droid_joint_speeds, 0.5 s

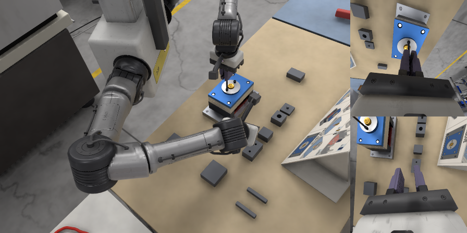R joints -21 114 18 119 143 -48 122, 430 -304 179, 16 63 -76, 97 -24 0, 26. L joints 133 -1 -111 106 131 -63 153, 351 -101 191, 0 -1 -100, -90 43 0, 4. Torso joints 242. Base. Camera 459 -827 967, -25 55 -80, 96 22 -15

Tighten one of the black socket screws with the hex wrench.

[0.00, 0.00, 0.00, 0.00, 0.00, 0.00, 0.00, 0.72, 0.02, 0.00, -0.01, 0.00, 0.02, 0.01, -0.02, 1.00, -0.001, 0.000, 0.000, 0.000]
